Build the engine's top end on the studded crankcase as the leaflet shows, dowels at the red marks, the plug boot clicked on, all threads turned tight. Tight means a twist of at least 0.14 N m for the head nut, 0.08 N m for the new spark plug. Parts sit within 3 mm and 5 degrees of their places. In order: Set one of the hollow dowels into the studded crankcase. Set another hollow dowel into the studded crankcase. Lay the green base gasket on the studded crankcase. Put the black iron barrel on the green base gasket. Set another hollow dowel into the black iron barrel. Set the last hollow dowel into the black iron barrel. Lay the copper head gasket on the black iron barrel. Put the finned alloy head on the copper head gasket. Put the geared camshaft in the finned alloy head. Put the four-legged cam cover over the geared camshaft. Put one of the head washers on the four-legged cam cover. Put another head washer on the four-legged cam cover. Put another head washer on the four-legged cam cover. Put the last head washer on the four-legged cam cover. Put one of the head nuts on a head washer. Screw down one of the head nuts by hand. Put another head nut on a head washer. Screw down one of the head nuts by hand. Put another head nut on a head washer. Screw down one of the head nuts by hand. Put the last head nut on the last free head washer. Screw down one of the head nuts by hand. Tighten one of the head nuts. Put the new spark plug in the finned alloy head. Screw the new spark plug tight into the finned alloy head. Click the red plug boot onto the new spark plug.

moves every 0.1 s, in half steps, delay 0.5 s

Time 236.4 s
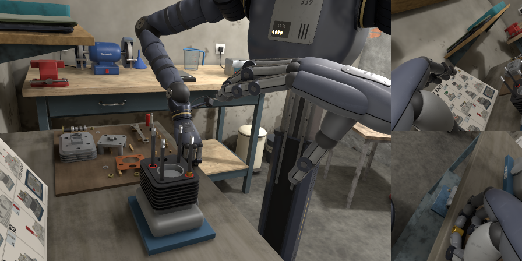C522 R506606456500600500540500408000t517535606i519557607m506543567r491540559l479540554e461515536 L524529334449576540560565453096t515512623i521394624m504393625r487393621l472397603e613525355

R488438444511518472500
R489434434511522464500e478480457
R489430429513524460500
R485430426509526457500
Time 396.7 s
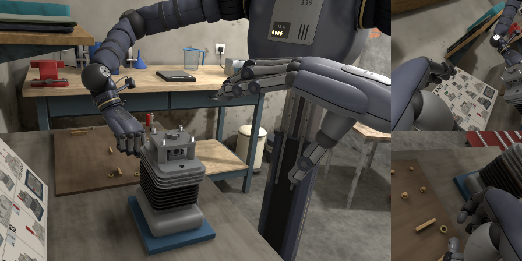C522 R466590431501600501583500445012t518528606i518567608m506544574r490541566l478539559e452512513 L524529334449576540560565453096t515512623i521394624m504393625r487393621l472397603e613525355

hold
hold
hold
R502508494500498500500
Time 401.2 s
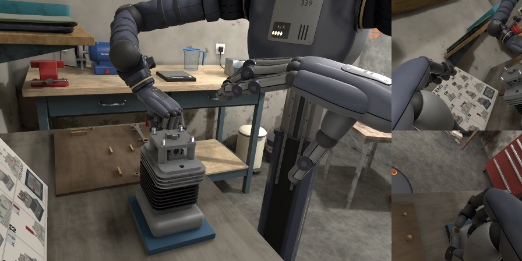C522 R490573427500600500597500475002t518534606i518558608m506545564r490542558l478541552e450508507 L524529334449576540560565453096t515512623i521394624m504393625r487393621l472397603e613526355

R485436426502454501500
R482446423500460500500e542462400
R483456421500464500500
R482476417499472502500
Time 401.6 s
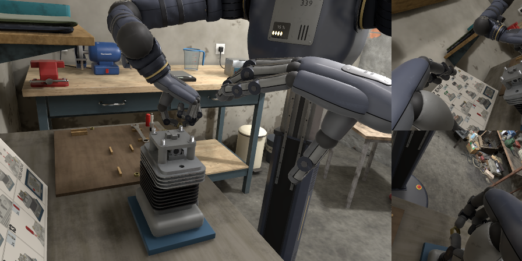C522 R497561416500600500598500521002t518534606i518558608m506545564r490542558l478541552e451505485 L524529334449576540560565453096t515512623i521394624m504393625r487393621l472397603e613526355

R487496414499480502500
R492516424
R494530437499498502500
R495536463
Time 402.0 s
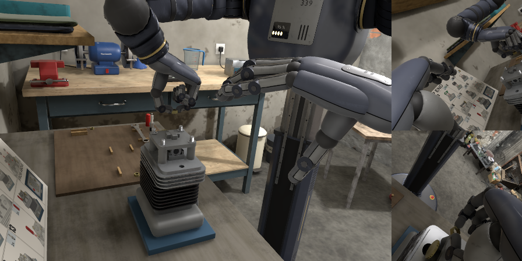C522 R494549401501600500587499550002t518534606i518558608m506545564r490542558l478541552e458499462 L524529333449576540560565453096t515512623i521394624m504393625r487393621l472397603e613526355

R497534484
R497524497
hold
hold
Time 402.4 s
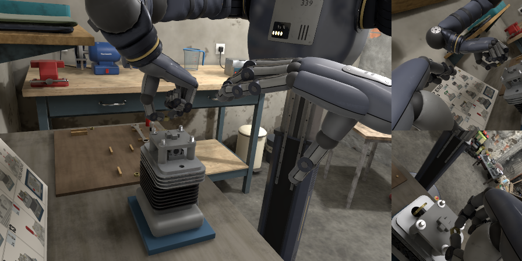C522 R492547384501600500578499563002t518534606i518558608m506545564r490542558l478541552e473496442 L524529333449576540560565453096t515512623i521394624m504393625r487393621l472397603e613526355

hold
R503504499i501495497r500501499
R503510499t499503498i501494496m500500499
R502512501t499505498i501493496r500501498
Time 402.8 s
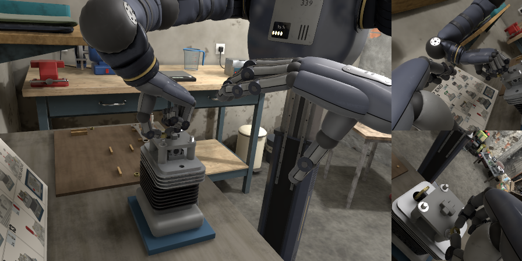C522 R491553378501600500578499563002t518534606i518558608m506545564r490542558l478541552e480498436 L524529333449576540560565453096t515512623i521394624m504393625r487393621l472397603e613526355

R499510502l500501499
Rm500500499
R500502500500502500500
R500502500500512500500
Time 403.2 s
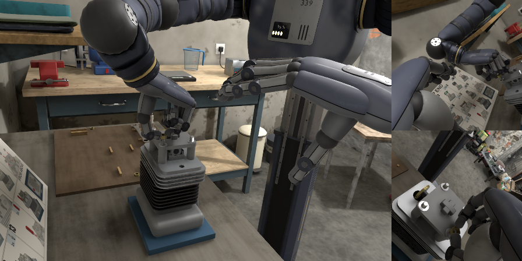C522 R491554378500600500578500563002t518534606i518558608m506545564r490542557l478541552e480498436 L524529333449576540560565453096t515512623i521394624m504393625r487393621l472397603e613526355

R498502499500528500500e476498516
R499504497500548500500
R497504497500566500500
R497504497500580500500
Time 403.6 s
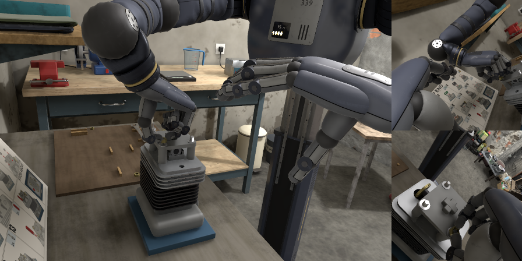C522 R491555378500600500578500563002t517534606i518557608m506545563r490543556l478542551e481499436 L524529334449576540560565453096t515512623i521394624m504393625r487393621l472397603e613526355

R495504496500588500500
R495504496498590499500e438506579
R495502496498590499500
R492502498501590498500
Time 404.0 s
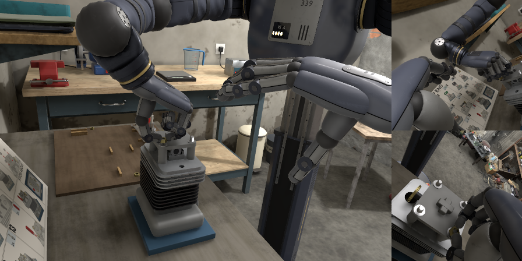C522 R491555378500600500592500540002t516534606i518557608m506545563r490543556l478542551e476499440 L524529334449576540560565453096t515512623i521394624m504393625r487393621l472397603e613526355

R492504498501588498500
R494504498498584499500e469480559
R494504498498582499500
R494504500500578500500
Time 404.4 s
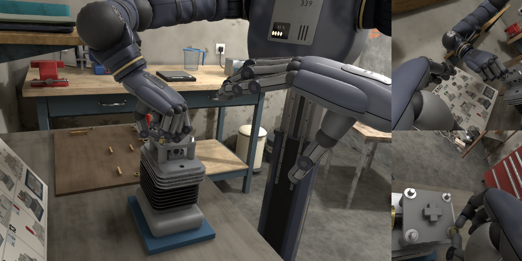C522 R491555378499600500599501485002t517534606i518557608m506545563r490543556l478542551e463502455 L524529334449576540560565453096t515512623i521394624m504393625r487393621l472397603e613526355

R494504500500574500500e489482522
R494504498500560500500e496504511
R494502498500544500500t501504499i501494497
R496502499500526500500t500502499i500497499
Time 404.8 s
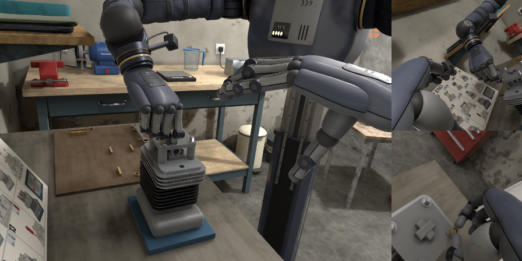C522 R490555378500600500564500423002t517534606i518557608m506545563r490543556l478542551e454500470 L524529334449576540560565453096t515512623i521394624m504393625r487393621l472397603e613526355

R497504497t500500499i500501500
R497504497499502502500t500498500i500502500
Rt499497501i499504500
Rt499497500i499504500
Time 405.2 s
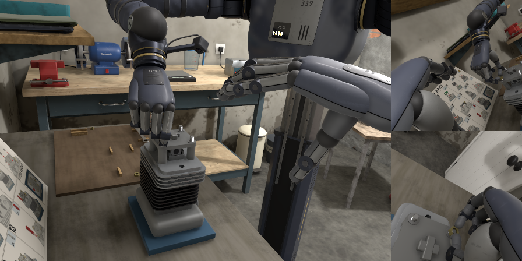C522 R489555378500600500520500402002t517534606i518557608m506545563r490543556l478542551e452496474 L524529334449576540560565453096t515512623i521394624m504393625r487393621l472397603e613526355

hold
Rt500498499
hold
Rt500501500i500502500m500500502r500499501l500499501
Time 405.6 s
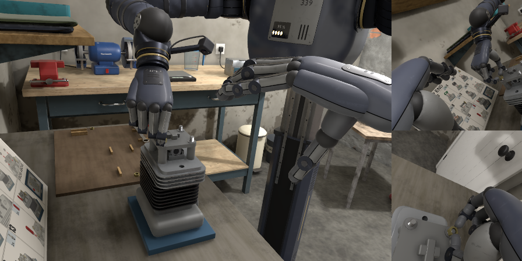C522 R489555378500600499512499401004t518532606i518558607m506545563r490543556l478542551e452497475 L524529334449576540560565453096t515512623i521394624m504393625r487393621l472397603e613525355

Rm500499506r500500503
Rt501502500r500499504l501498505
Rm500500506r500498507l501499503
Rm500500505
Rl500500502
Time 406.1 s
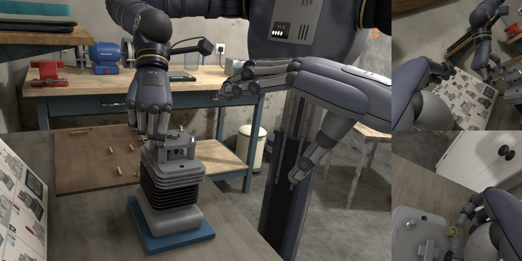C522 R488556378500600499512500401009t517529606i518561607m506545563r490543556l478542551e452497475 L524529333449576540560565453096t515512623i521394624m504393625r487393621l472397603e613525355

R502500501
R501500503r500500501
Rl500500502
hold
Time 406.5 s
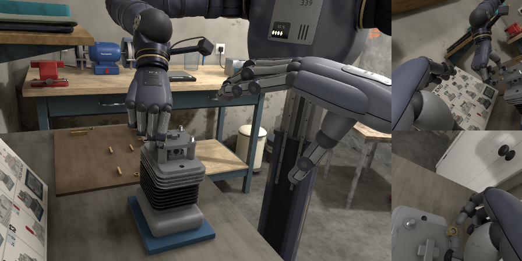C522 R488556378500600499512500401008t517531606i518563607m506544569r490541561l478540554e452497475 L524529333449576540560565453096t515512623i521394624m504393625r487393621l472397603e613525355

Rm500500501l501499502
Rr500500501l501500501
R500500500500494500500m500500501l501500501
R500500500501480498500m500500501l500500501
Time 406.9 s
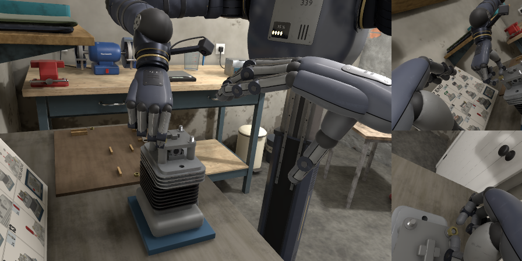C522 R489556378500600499512499401008t518531606i518563607m506544573r490540564l478540556e452497475 L524529333449576540560565453096t515512623i521394624m504393625r487393621l472397603e613525355

R501500503503464499500
R501500503502446501500
R502500501500434500500
R500500500498426499500
R502500501498418499500
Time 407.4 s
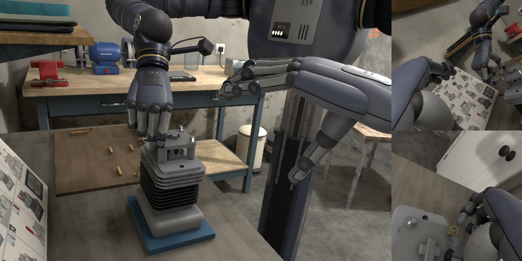C522 R489556378500600499514500401008t518531606i518563607m506544573r490540566l479540559e452497475 L524529333449576540560565453096t515512623i521394624m504393625r487393621l472397603e613525355

R503500499500414500500
R504502499500404500500
R504502501500394500500
R504500501500390500500
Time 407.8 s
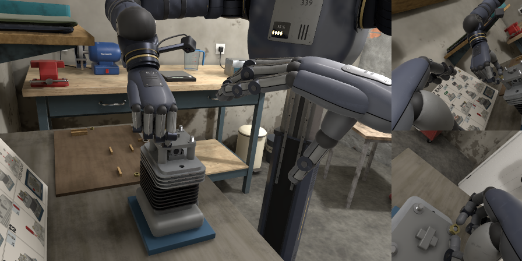C522 R489556378500600501543501410008t518531606i518563607m506543574r490540566l478539559e453498473 L524529334449576540560565453096t515512623i521394624m504393625r487393621l472397603e613525355

R504500499500390500500
R504500501499396502500
R503500503501406503500t500504500i500496500e576474425
R501498504501430503500t500505500i500495500
